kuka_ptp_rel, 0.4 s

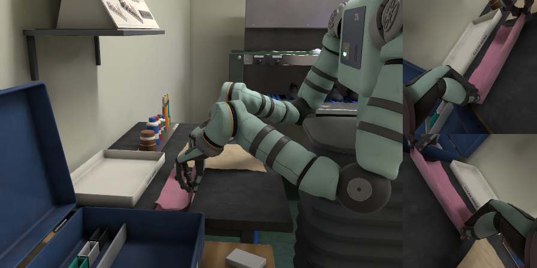R joints 18 15 -31 106 36 -91 49, 439 -82 57, 0 0 -100, 95 32 0, 0, tips 12 34 104, 14 45 105, 4 42 104. L joints 12 14 -21 109 38 -91 39, 437 131 57, 0 0 -100, -95 30 0, 0, tips 13 -30 106, 19 -40 105, 4 -40 104. Torso joints 362. Base. Camera 311 948 413, 12 -96 -26, -99 -12 0

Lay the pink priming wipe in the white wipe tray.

R: PTP_REL {A1 1.84, A2 0.26, A3 2.25, A4 4.49, A5 -2.53, A6 1.17, A7 0.61}
L: PTP_REL {A1 2.20, A2 0.22, A3 1.95, A4 4.11, A5 -1.69, A6 1.77, A7 0.33}
